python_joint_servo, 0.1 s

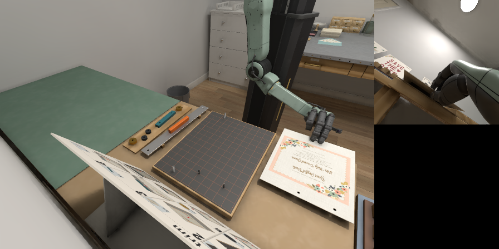R joints -111 5 67 -114 -89 110, 157 500 18, 84 48 -26, 23 13 97, 0, tips 20 47 149, 31 64 150, 8 64 150, -13 49 78. Torso joints 587. Base. Camera 749 751 476, -31 -72 -62, -91 41 -4
arm.servo_j([-1.929, 0.081, 1.176, -1.984, -1.550, 1.920])
arm.gripper.move(0.000)
arm.move_thumb(0.020, 0.047, 0.149)
arm.move_index(0.031, 0.064, 0.150)
arm.move_middle(0.008, 0.064, 0.150)
arm.move_ring(-0.013, 0.049, 0.078)
torso.move(0.587)
base.move(0.000, 0.000, 0.000)

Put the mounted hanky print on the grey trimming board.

arm.servo_j([-1.930, 0.077, 1.191, -1.982, -1.546, 1.909])
arm.move_thumb(0.022, 0.068, 0.140)
arm.move_index(0.028, 0.053, 0.146)
arm.move_middle(0.007, 0.054, 0.144)
arm.move_ring(-0.013, 0.049, 0.075)
